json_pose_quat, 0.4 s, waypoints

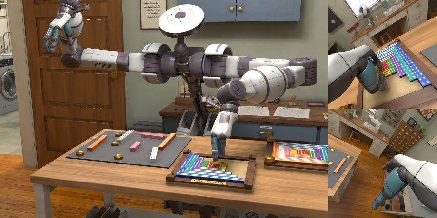R 632 -406 1258, 0 0 -100, 100 0 0, 119, tips 21 -14 152, 30 130 154, 6 130 155. L 824 451 901, 5 -5 -100, -97 -24 -4, 15, tips 24 -34 134, 26 -82 136, 9 -56 80. Base. Camera 2043 883 1383, -86 -45 -23, -46 89 -1
{"right": {"position": [0.632, -0.406, 1.258], "rotation": [0.002, -0.707, -0.708, -0.001], "gripper": 0.119, "thumb": [0.021, -0.014, 0.152], "index": [0.030, 0.130, 0.154], "middle": [0.006, 0.130, 0.155]}, "left": {"position": [0.824, 0.451, 0.901], "rotation": [0.005, 0.787, -0.616, 0.036], "gripper": 0.015, "thumb": [0.024, -0.034, 0.134], "index": [0.026, -0.082, 0.136], "middle": [0.009, -0.056, 0.080]}, "base": [0.000, 0.000, 0.000]}

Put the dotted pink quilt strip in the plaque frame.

{"left": {"position": [0.815, 0.397, 0.930], "rotation": [0.004, 0.717, -0.697, 0.028], "gripper": 0.012, "thumb": [0.024, -0.036, 0.133], "index": [0.026, -0.081, 0.136], "middle": [0.009, -0.054, 0.092]}}
